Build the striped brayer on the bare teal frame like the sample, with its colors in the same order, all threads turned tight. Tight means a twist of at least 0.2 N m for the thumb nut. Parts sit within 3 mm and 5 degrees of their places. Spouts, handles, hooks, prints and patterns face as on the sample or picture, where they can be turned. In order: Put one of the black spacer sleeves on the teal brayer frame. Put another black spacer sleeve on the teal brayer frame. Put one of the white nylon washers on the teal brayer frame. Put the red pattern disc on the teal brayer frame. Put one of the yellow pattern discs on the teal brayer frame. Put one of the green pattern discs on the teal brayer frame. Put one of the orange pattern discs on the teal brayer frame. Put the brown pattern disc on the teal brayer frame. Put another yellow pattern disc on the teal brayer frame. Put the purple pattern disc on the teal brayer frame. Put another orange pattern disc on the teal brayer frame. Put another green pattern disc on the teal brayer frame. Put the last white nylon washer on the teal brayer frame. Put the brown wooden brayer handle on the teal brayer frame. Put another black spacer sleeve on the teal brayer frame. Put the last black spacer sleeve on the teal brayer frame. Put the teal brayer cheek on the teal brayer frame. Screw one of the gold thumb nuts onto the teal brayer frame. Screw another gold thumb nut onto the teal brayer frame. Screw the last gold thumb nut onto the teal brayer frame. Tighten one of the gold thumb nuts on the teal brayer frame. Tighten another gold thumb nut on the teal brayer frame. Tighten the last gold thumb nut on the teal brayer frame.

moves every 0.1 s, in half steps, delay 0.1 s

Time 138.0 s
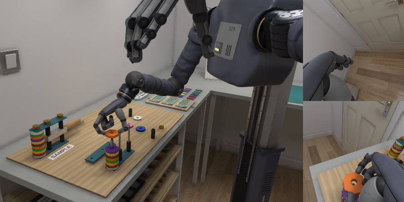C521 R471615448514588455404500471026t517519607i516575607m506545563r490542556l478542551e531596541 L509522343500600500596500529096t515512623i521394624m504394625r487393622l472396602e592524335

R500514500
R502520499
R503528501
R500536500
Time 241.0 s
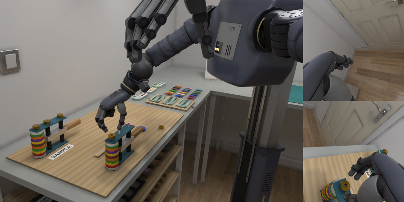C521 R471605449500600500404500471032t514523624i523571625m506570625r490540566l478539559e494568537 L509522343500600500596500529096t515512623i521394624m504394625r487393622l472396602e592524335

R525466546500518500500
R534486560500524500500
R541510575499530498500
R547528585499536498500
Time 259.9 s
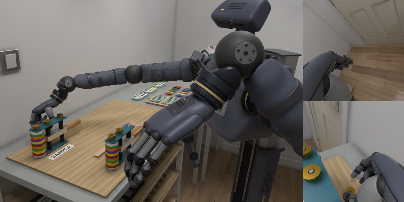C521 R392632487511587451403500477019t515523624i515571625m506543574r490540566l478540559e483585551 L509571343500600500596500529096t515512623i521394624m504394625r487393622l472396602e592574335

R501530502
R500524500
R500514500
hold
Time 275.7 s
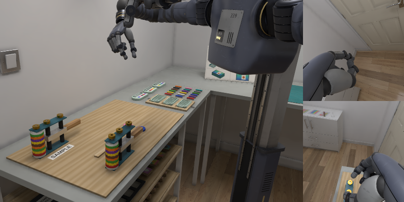C521 R482548477540587470441500420018t515524625i515570625m506543574r490540566l479539560e504515586 L509512343500600500596500529000t533421594i529390621m505460564r490463560l478463555e592514335

L474530517501516497500
L459550529503524497500
L449570541505532496500
L443588554508538497500
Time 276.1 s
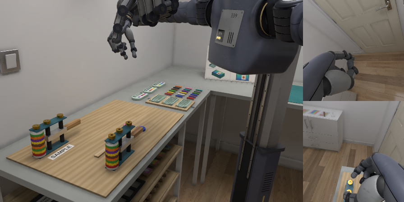C521 R483548477540587470440500420018t515524625i515570625m506543574r490540566l479539560e504515586 L503520347502600502599498516000t533422594i529390621m506460564r490463559l478462554e589516336

L438606566510544499500e463556511
L441622580515548501500e464570517
L446634593520550503500
L453642608522548509500
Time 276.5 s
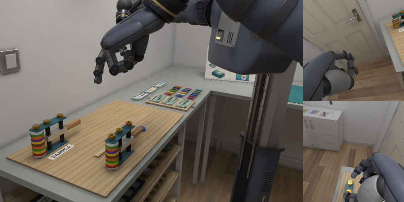C521 R482548477540587470440500420018t515524625i515570625m506543574r490540566l479539560e504515586 L490543363505599510598497482000t533422594i529390621m506460564r490463559l478462554e582527338

L465650618526546512500
L479652628528540513500
L492650634531534517500
L503644637532526518500
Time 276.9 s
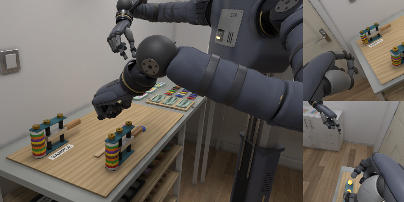C521 R482548477540587470440500420018t515524625i515570625m506543574r490540566l479539560e504514586 L484575389503596527587511452000t533422594i529390621m506460564r490463559l478462554e578546345

L516634636533518520500
L527622632533510520500
L535610623529504517500
L539598616524498515500
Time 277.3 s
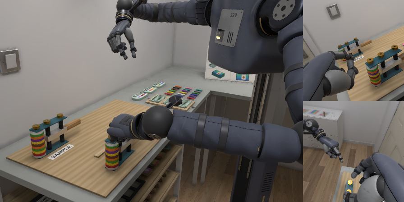C521 R482548477540587470440500420018t515524625i515570625m506543574r490540566l479539560e504514586 L486599415496588547579532447000t533422594i529390621m506460564r490463559l478462554e582566359

L541584604519492512500
L543572591516490509500
L539560575513488508500
L535548562508488506500
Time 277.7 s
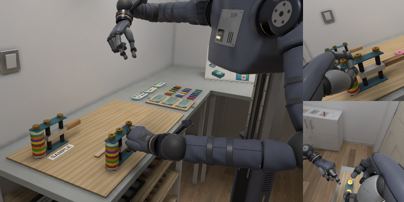C521 R482548477540587470441500420018t515524625i515570625m506543574r490540566l479539560e504514586 L496619440485578560577547458000t533422594i529390621m506460564r490463559l478462554e593580374

L528536550505490502500e532518536
L521526535505494502500e521512524
L513516519503496501500e514506516
L505506509
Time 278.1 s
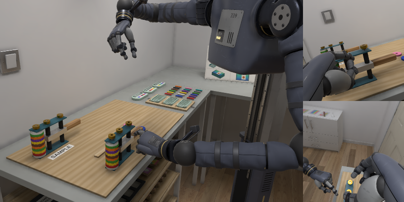C521 R483548477540587470441500420018t515524625i515570625m506543574r490540566l479539560e504515586 L501626450479575563579551465000t533422594i529390621m506460564r490463559l478462554e600584383

hold
hold
hold
L499516498
L500532500
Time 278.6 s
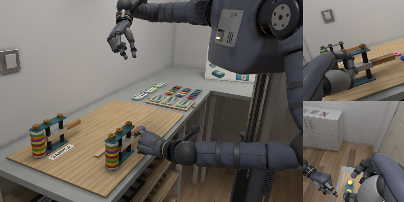C521 R482548477540587470441500420018t515524625i515570625m506543574r490540566l479539560e504515586 L501627450479575562579551465000t533422594i529390621m506460564r490463559l478462554e601585385

L502536499
L498530501
L490522508
L479512518
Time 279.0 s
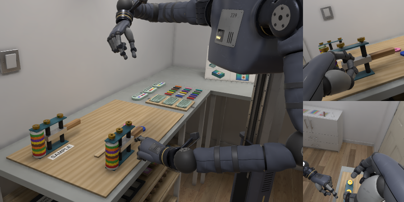C521 R482548477540587470441500420018t515524625i515570625m506543574r490540566l479539560e504515586 L501633450479575563579551465000t533422594i529390621m506460564r490463559l478462554e601586389

L472506523
L469508526
L469508526
L469506526
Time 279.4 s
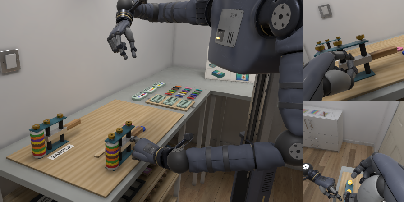C521 R482548477540587470440500420018t515524625i515570625m506543574r490540566l479539560e504515586 L496636455479575563579551465000t533422594i529390621m506460564r490463559l478462554e595588393

L473506520
L480506516
L489502510
L497500503
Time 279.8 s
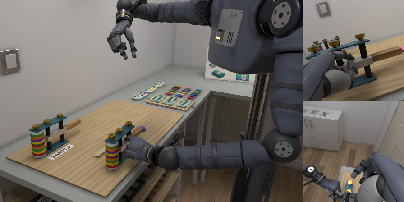C521 R482548477540587470440500420018t515524625i515570625m506543574r490540566l479539560e504515586 L490637459479575563579551465000t533422594i529390621m506460564r490463559l478462554e589589397

hold
hold
hold
L500502500
L500510500
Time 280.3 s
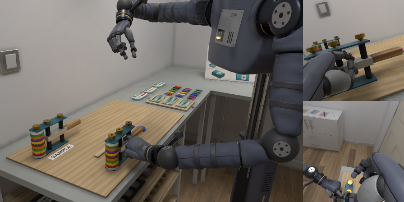C521 R482548477540587470440500420018t515524625i515570625m506543574r490540566l479539560e504515586 L490637460479575562579551465000t533422594i529390621m506460564r490463559l478462554e589589398

L500516500
L502518499
L502520499
L500518500i498504502
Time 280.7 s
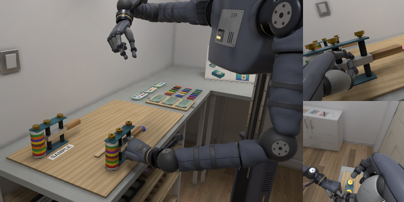C521 R483548477540587470441500420018t515524625i515570625m506543574r490540566l479539560e504515586 L490639460478575563578552466000t533422594i531386619m506460564r490463559l478462554e589590400

Li497505502
L498514501i495509504
L498516501i495510505
L500518500i494512505
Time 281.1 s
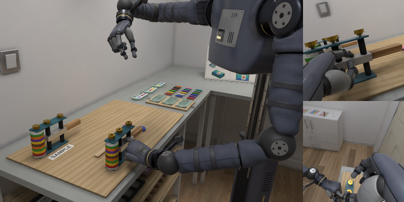C521 R483548477540587470441500420018t515524625i515570625m506543574r490540566l479539560e504515586 L490640460478574564578552466000t533422594i532383618m506460564r490463559l478462554e589590401

L500518500
L500518500i493513506
Li493516507
Li492517507
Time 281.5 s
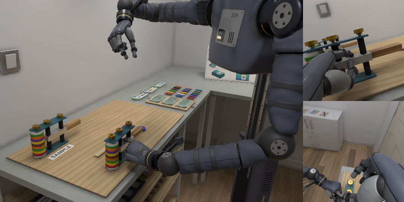C521 R483548477540587470441500420018t515524625i515570625m506543574r490540566l479539560e504515586 L490641460477573564578553466000t533422594i532381617m506460564r490463559l478462554e588590402

Li492517507
Li492516506
Rt500496500i500505501m500500504 Li492517507
Rt500485502i502517503m499506523 Li492518507
Rt500473501i505526501m499529544 Li492519507
Rt501471498i506526498m501552543 Li491520507
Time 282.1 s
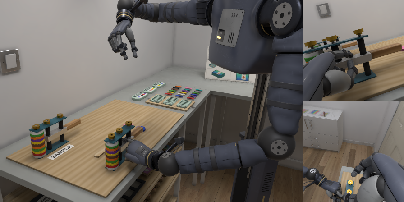C521 R483548477540587470440500420022t515521625i516574626m506543577r490540566l479539560e504515586 L490641460477573564577554466000t533422594i531382618m506460564r490463559l478462554e589590403

Rt501479496i504517496m501551525 Li491522507
Ri504509497m501535506 Li491523507
Rt500496499i502504499m500517500 Li492524507
Li492525507
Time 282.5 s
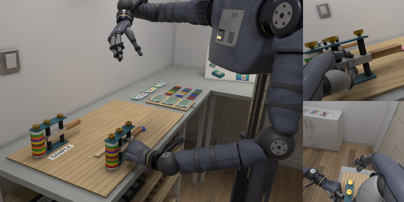C521 R483548477540587470440500420096t515489623i522604624m506599626r490540566l479539560e504515586 L490640460477573564577554466000t533422594i530384618m506460564r490463559l478462554e589591403

Li492525507
L501524497i492526507
R496502499 L501526497
R496512499501498502500 Li492527507
